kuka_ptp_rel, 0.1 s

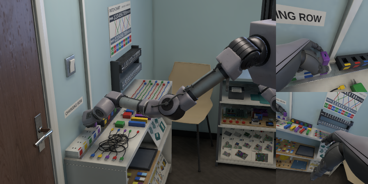R joints 10 -3 122 33 -88 -11, 497 -128 153, 8 40 -91, 86 44 26, 96, tips 15 -12 123, 26 105 124, 5 106 125, -16 106 122, -40 102 103. L joints 28 40 55 57 -41 29, 625 597 77, 47 -49 -73, -70 -72 3, 24, tips 18 -27 126, 25 -98 126, 5 -34 76, -11 -33 67, -26 -32 61. Torso joints 457. Base. Camera -811 1231 785, 80 -50 -34, -54 -84 -3

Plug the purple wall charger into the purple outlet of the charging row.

R: PTP_REL {A1 0.04, A2 -0.05, A3 -0.04, A4 -0.04, A5 0.00, A6 -0.03}
L: PTP_REL {A1 0.11, A2 -0.01, A3 -0.12, A4 0.02, A5 -0.01, A6 -0.09}
L: GRIP(20.0)
L: SET_index({index_x -0.1, index_y -1.1, index_z 0.0})
